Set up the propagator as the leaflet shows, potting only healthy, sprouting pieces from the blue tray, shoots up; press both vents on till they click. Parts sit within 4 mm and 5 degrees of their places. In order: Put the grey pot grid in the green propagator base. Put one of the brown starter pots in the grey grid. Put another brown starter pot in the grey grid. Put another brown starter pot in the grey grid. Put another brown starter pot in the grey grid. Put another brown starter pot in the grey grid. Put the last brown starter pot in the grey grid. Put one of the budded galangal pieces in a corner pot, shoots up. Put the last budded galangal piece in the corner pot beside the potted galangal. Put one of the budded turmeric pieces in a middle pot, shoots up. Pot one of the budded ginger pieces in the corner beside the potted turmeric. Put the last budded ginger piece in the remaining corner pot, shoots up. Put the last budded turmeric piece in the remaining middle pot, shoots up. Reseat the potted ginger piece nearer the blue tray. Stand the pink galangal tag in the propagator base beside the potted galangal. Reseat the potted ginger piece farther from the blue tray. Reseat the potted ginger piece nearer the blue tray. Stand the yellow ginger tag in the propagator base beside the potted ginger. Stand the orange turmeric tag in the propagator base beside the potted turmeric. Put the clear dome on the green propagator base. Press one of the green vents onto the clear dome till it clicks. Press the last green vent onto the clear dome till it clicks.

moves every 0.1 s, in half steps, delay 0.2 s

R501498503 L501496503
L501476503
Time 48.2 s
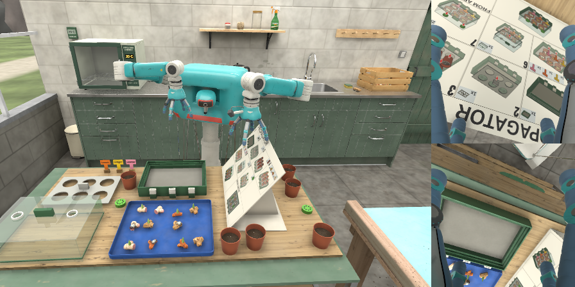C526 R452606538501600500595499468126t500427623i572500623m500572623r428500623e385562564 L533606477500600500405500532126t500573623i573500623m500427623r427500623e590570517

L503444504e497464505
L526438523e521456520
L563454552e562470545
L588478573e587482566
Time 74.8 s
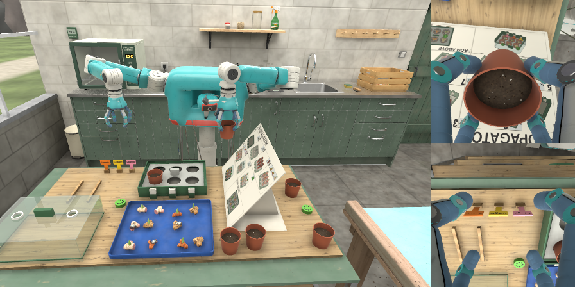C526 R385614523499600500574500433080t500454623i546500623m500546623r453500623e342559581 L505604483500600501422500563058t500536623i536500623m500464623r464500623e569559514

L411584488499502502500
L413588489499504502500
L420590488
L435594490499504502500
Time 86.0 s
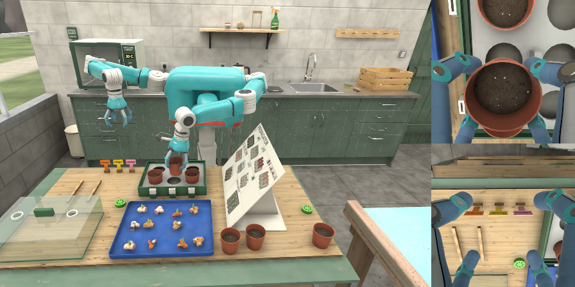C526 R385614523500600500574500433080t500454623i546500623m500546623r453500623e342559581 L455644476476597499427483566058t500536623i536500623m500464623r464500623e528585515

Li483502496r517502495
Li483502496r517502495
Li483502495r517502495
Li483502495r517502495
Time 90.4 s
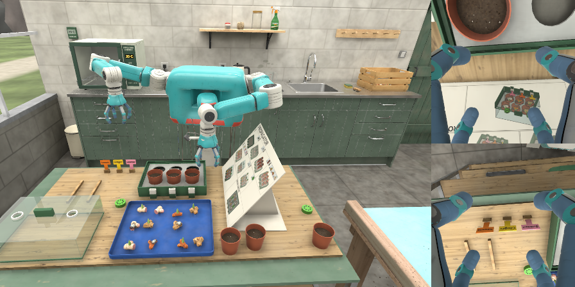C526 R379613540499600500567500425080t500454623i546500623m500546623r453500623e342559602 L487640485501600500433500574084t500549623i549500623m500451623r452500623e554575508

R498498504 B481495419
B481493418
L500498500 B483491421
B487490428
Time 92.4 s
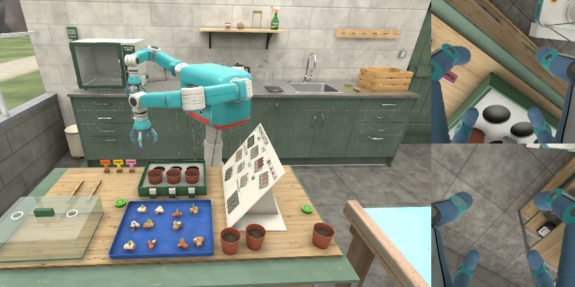C526 R373614646499600500491500400080t500454623i546500623m500546623r453500623e394559715 L406640529501600500509500600084t500549623i549500623m500451623r452500623e468575496

R498498499 B501461473
B500460481
R502496501 B499459490
B498458497
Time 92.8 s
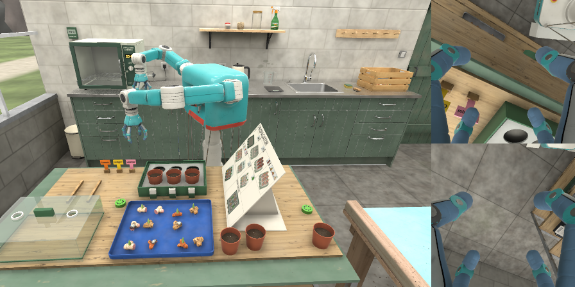C526 R377614659500600500478500402080t500454623i546500623m500546623r453500623e407559725 L395640539501600500521500598084t500549623i549500623m500451623r452500623e453575498

L504496500
hold
R500498500
hold
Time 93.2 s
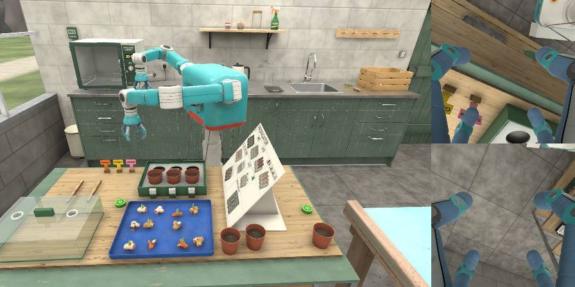C526 R377613659500600500478500403080t500454623i546500623m500546623r453500623e407559725 L395640539501600500521500598084t500549623i549500623m500451623r452500623e452575498

hold
hold
L522498476500496500500t500499500i499500500m500501500r501500500 B500500500
L544500449497490501500
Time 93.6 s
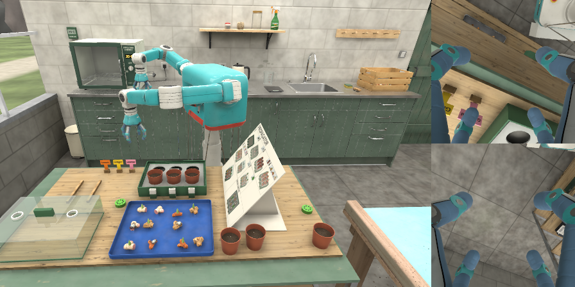C526 R376614659500600500478500403080t500454623i546500623m500546623r453500623e407559725 L395640539501600500521500598084t500549623i549500623m500451623r452500623e452575498

L560502423497486501500
R506496506 L573500417497484501500
R509496512 L580498416497482501500
L580500407498482499500
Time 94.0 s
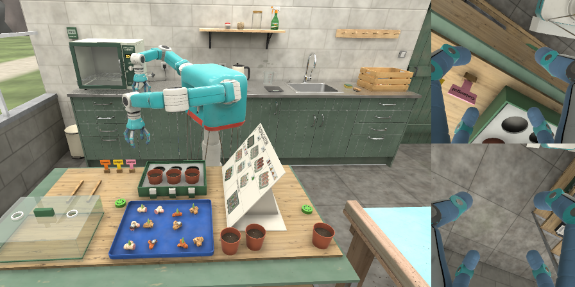C526 R376614659500600500478500402080t500454623i546500623m500547623r453500623e407559725 L406641523500600498512502599082t500548623i548500623m500452623r452500623e464573484

R498498495 L576502402498482499500
L575504404497482501500
L578502408497480501500
R504496502 L582498408497480501500e600482468
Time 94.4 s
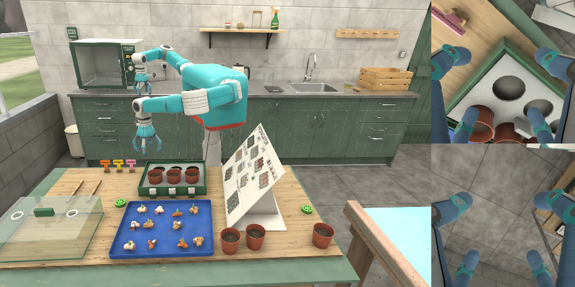C526 R376614659500600500478500403080t500454623i546500623m500547623r453500623e407559725 L423642503500600496498504600082t500548623i548500623m500452623r452500623e485571471

L580500407497482501500e598484476
R498498499 L578502406497482501500e595486484
L577502405497482501500
L578502406497482501500
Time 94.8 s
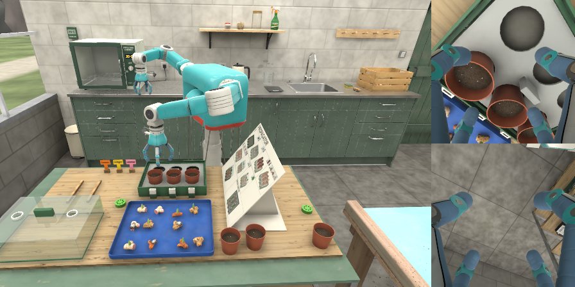C526 R376613659500600500478500403080t500454623i546500623m500547623r453500623e407559725 L441642482499600494483505598082t500548623i548500623m500452623r452500623e507568465

L578502408497482501500
L578502406497482501500
L577502405497482501500
L577500405497482501500
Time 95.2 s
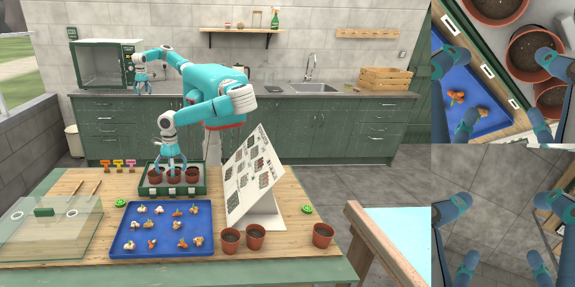C526 R376614659500600500478500403080t500454623i546500623m500547623r453500623e407559725 L458643461499600493470507595082t500548623i548500623m500452623r452500623e526566466

L578500408497482501500
L578502408497482501500
L578502406496482503500
L576502407496482503500
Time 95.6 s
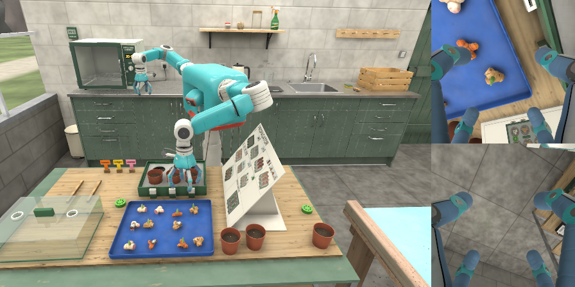C526 R376614659500600500478500403080t500454623i546500623m500547623r453500623e407559725 L475644440500600491457508590082t500548623i548500623m500452623r452500623e538564468

L578502408497482501500
L578502408497482501500
L576502407496482503500
L576502407496482503500
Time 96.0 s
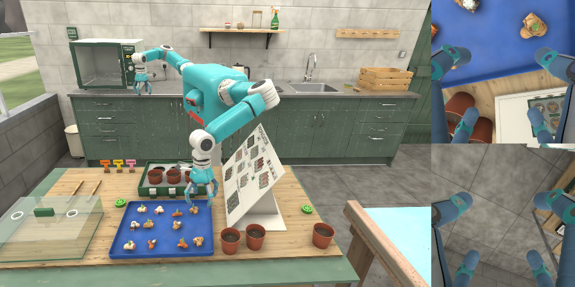C526 R376614659500600500478500403080t500454623i546500623m500547623r453500623e407559725 L492645420500599489445509583082t500548623i548500623m500452623r452500623e542564470

L573502412496482503500e478512490
L565502422496484503500e474518488
L550498438496488500500
L538500459498492499500
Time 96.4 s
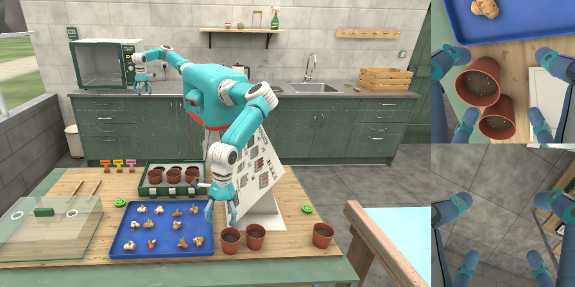C526 R376613659500600500478500403080t500454623i546500623m500547623r453500623e407559725 L508646400499599487434509575082t500548623i548500623m500452623r452500623e538567468

L519498478
hold
hold
L501528498t500496500i496500500m500504500r504500500
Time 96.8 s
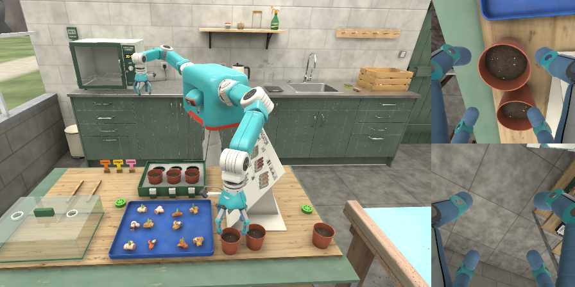C526 R376614659500600500478500403080t500454623i546500623m500547623r453500623e407559725 L513646395499599486432510572082t500548623i548500623m500452623r452500623e536570466

L500560496t500495500i495500500m500505500r505500500
L500564496t500495500i495500500m500505500r505500500
L500548496498498499500t500495500i495500500m500505500r505500500
L501524498t500495500i495500500m500505500r505500500
